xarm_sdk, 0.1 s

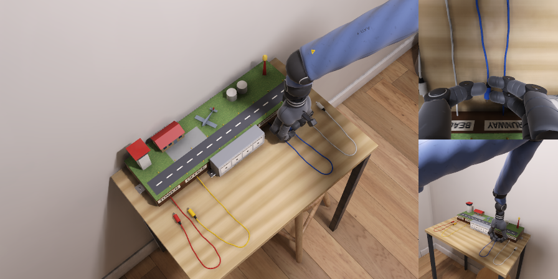R 308 -811 17, 1 0 -100, 83 55 0, 2, tips 0 -15 159, 15 8 161, -15 13 160. Base. Camera 482 -32 1384, 6 -49 -87, -100 3 -8
arm.set_servo_cartesian([308.4, -811.0, 16.7, 179.7, 0.3, 123.6])
arm.set_gripper_position(14)
arm.move_thumb(0.0, -14.6, 159.1)
arm.move_index(15.2, 8.1, 160.8)
arm.move_middle(-15.2, 12.8, 160.4)
base.move(0.0, 0.0, 0.0)

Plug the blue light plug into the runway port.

arm.set_servo_cartesian([322.0, -789.8, 36.3, 180.0, 0.6, 124.1])
arm.set_gripper_position(1)
arm.move_thumb(0.0, -1.2, 150.7)
arm.move_index(15.2, -1.6, 154.4)
arm.move_middle(-15.2, 0.8, 154.1)
